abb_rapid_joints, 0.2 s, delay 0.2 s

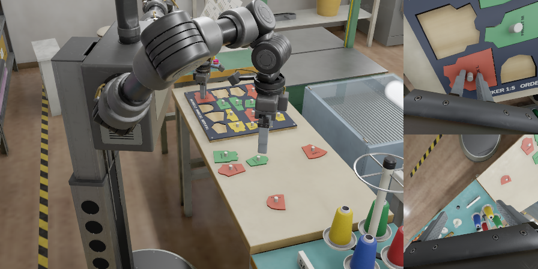R joints 147 37 -124 115 -76 41 167, 438 -295 434, 0 0 -100, 13 99 0, 110. L joints 84 103 -121 97 -53 -2 -105, 193 677 29, 0 -1 -100, -13 -99 1, 24. Torso joints 780. Base. Camera 384 -1244 1033, -9 84 -54, 100 10 -1
T_ROB_R: MoveAbsJ [147.1,37.0,-124.1,115.2,-76.1,41.2,167.2], vmax, fine, tool0;
T_ROB_R: g_MoveTo 110.0;
T_ROB_L: MoveAbsJ [84.2,102.7,-121.3,96.8,-53.2,-2.5,-104.7], vmax, fine, tool0;
T_ROB_L: g_MoveTo 24.3;
Set_torso [780.0];
Set_base [0.0,0.0,0.0];

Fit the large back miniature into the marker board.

T_ROB_L: MoveAbsJ [84.2,103.1,-120.2,97.1,-54.3,-2.6,-104.7], vmax, fine, tool0;
T_ROB_L: g_MoveTo 31.7;
